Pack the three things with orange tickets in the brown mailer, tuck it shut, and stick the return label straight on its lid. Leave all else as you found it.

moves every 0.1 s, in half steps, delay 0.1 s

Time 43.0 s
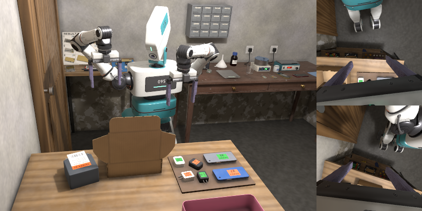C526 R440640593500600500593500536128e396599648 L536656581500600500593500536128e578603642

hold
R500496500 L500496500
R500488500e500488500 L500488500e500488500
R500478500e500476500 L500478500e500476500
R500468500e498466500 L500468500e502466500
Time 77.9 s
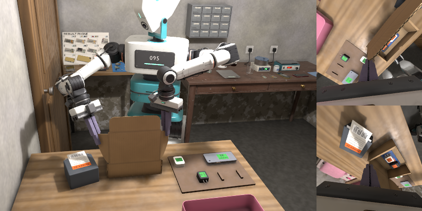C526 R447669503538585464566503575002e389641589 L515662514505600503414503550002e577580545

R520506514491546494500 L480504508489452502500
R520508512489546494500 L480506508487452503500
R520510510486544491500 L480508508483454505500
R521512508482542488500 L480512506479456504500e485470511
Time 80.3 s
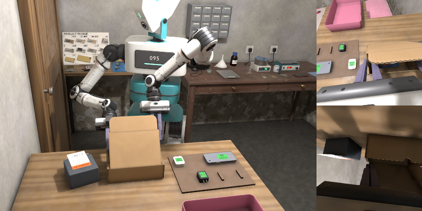C526 R455682507513535407599496513002e396667625 L506673521509582443402497479016e553565552

L560452525515542489540e610452533
L562456509519552486540
L548454496522556484527
L533452480520556484500e610508529
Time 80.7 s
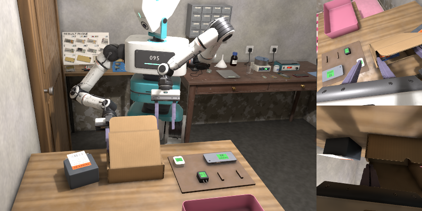C526 R455682507513535407599496513002e396667625 L516662526500586450400504507068e574556558

L519450469519556486500e590532510
L514448462520556484500e563536501
L512448462520558484500
L499452463520558484500
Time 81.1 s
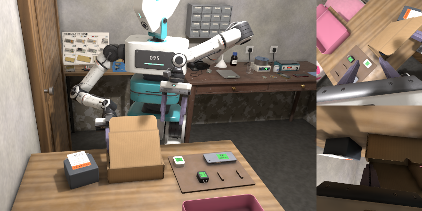C526 R455682507513535407599496513002e396667625 L522651520492593465413511548076e595561562

L485460464520558484500
L453478470518556483500
L420496473517554485500
L396508479515550487500
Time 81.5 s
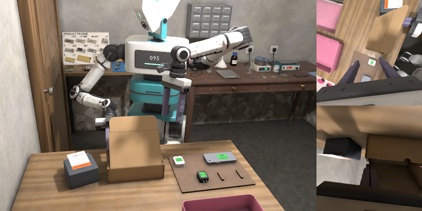C526 R455682507513535407599497513002e396667625 L518642513492598484443509582076e590565556

L387516483513544488500
L399520485510538490500
L417524487509530494500
L447526501505518497500e436522495
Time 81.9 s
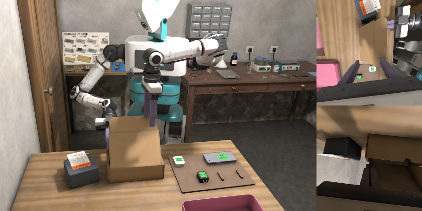C526 R455682507513535407599497513002e396667625 L494645509499600497475502597076e561573547

L477528522500508500500e482502500
L494532529
L496536530
L497544524
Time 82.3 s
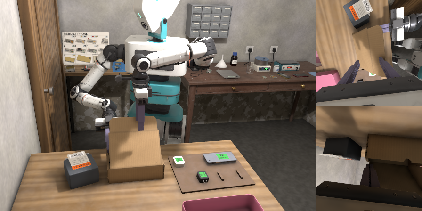C526 R455682508514534407599497513002e396667626 L487651513500600500483500599076e554576546

L499550516
L501554504
L504554493
L506550481495500497500
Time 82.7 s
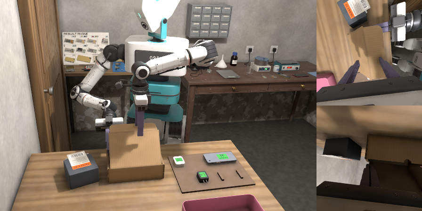C526 R455682508514533407599496513002e396668626 L486660516499600500483500599076e555579545

L508544473488500498476
L506530483488500498500
L502514498
L501506504
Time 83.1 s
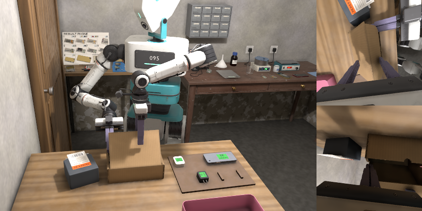C526 R455682507513535407599497513002e396667625 L487668512501600495484505599077e553582544

hold
hold
R500500500500500500510
hold
hold
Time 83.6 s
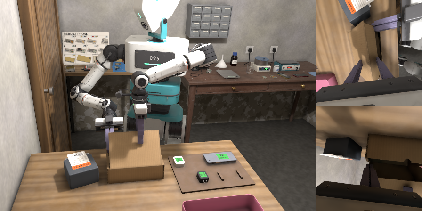C526 R455682507513534407599497513002e396667625 L487669513501600494484507598054e553581544

hold
hold
hold
hold
R497500524
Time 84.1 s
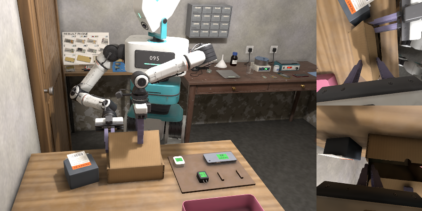C526 R455682507513534407599497513012e396667625 L487669513501600493484507598054e553581544

R492500558
R489500575
R486500577
R486500556 L499510504492498498500
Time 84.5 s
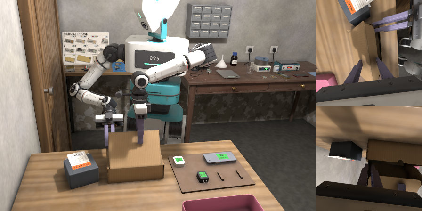C526 R454682518513535407599497513012e393665634 L487669513501600494484507598054e553581544

R488500528500500500514 L498520512478498496500
R467494503498508510500 L496528518468500495500
R437484487496518522500e495496493 L496532518466500495500
R421478480496524530500 L499534516467500493500e452472523
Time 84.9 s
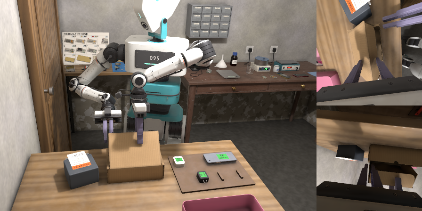C526 R449681525510534407599500511012e390662642 L487672515504598479483521596053e551577546

R417476479495526532500 L499534514467500493504e440480524
R442484486498518522500 L499534514475500495500e452498515
R477494493500508510500 L499532514482500496500e471520500
L498526512502500500500e500526488
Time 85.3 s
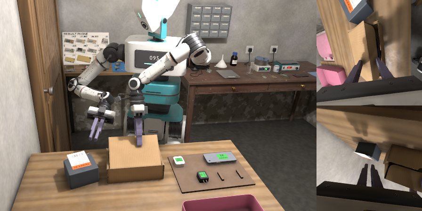C526 R433677522488531406598520495018e389661639 L486680518508589456485545588054e540573550

L498518512524500505500e531526478
R502500500 L498510508533500507500
L498510508538500506500
L499510506538500506500
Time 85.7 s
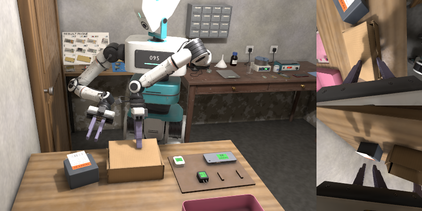C526 R433676522487531406597521494026e390662639 L486683521506593465484535592058e544579547

L499508506537500508500
L499508504535500507500
L500510502536500505500
L500514502534500505500
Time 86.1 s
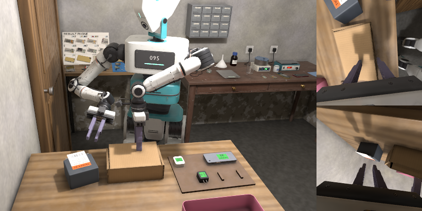C526 R433676522487532406597521494026e390662639 L485685522501600491483509598058e551587542

L500518500531500506500
L500514500522500504500
L500508500
hold
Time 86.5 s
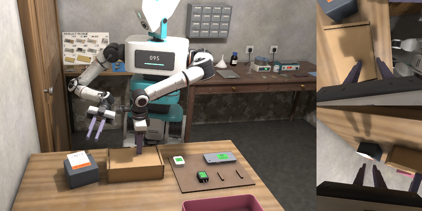C526 R433676522487532406597521494026e390662639 L485687522498599512483487598057e553596540

hold
hold
L500506500504500503500
L500498500
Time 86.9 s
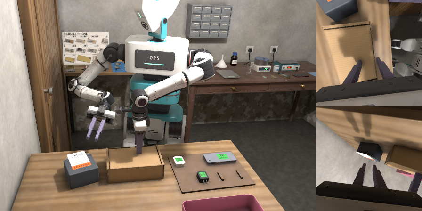C526 R433676522487531406598521493026e390662639 L485687522498599512483488598057e553596540

L500478500504500501500
L500454500
L500442500
L500448500
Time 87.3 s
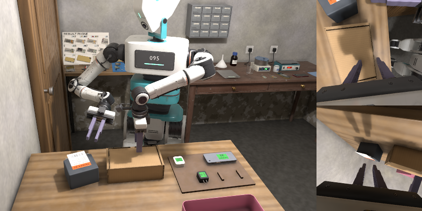C526 R433677522487532406598521494026e390662639 L485682522498599514483486598057e554594541

L500472500500500500500
L500492500
hold
hold
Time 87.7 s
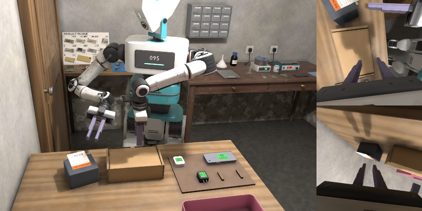C526 R433676522487531406598521494026e390662639 L485675522498599513483486598057e554590541

B499500498
B494500487
B487500469
R497500504 L497498504 B480501453
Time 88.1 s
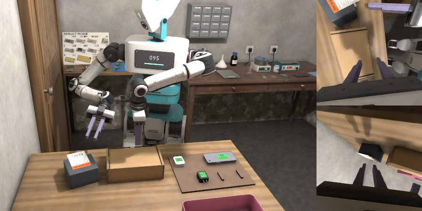C526 R430677525484532406597521491026e390662642 L483676524498599514486486598057e553591541

B476501444
B476501444
R500498500 L500500500 B480501451
B486501465
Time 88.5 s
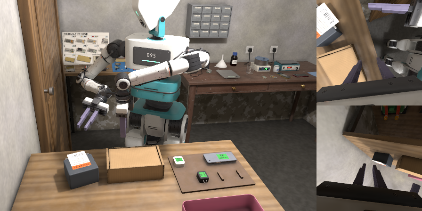C526 R414677550469532410595521475026e394662670 L466675540500599514502486599057e539591544

B493500483
R503502496 L503502496
hold
hold
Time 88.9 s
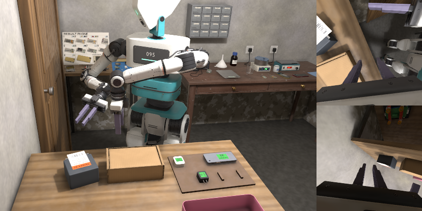C526 R411676556465531412593521471026e397662681 L462675545501599514507486599057e533590546

hold
hold
hold
R501504484503490515500 L525500477497496504460
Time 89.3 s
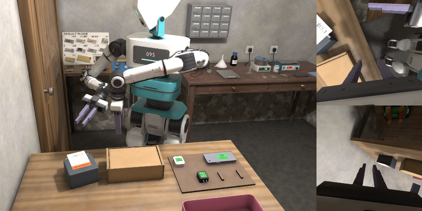C526 R411677556465532412593521471026e397662680 L462675544501599514507486599057e534590546

R500506469504480531500 L552498454494490509460
R500508459505474544500 L571496435493486513460
R501508455506470548500 L579496426493486515500
R501510455506470548500 L583496425491486514463
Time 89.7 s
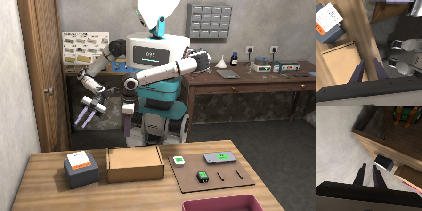C526 R411678549472526408588545486026e394660677 L474675533493599509500491600026e547589543

R503512456506470548500 L585496426491484514500
R503512456506470548500 L585496424491484514500e597502506
R501512455506470548500 L583496425493486513500e591504513
R503512456506468548500 L573498433493488513500e577508514
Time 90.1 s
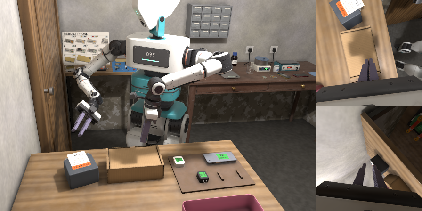C526 R412680539484523404566575507026e389656671 L493674517480598501489497599000e571589542

R503514456508468549500 L558498445494488511500
R501514455508470549500 L533498470
R501514455506470548500 L510500492498498500500
R501514457506470548500
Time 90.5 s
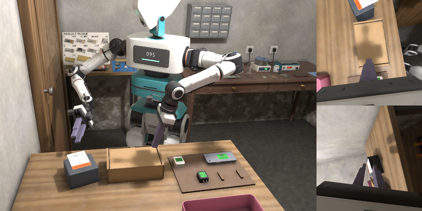C526 R412683529499525403530593523026e384650662 L503674507474596496483499598000e584591545

R502514460506470548500
R501514464505472544500
R500512469505478536500
R500506482504488521500
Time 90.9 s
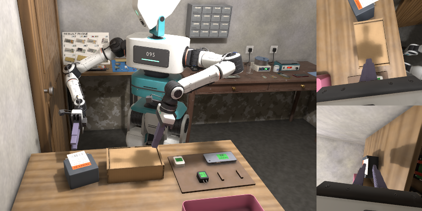C526 R412686520510530405490595529026e381643652 L503674507475597495483500598000e584590545

R501502494503496507500
hold
hold
R510500480
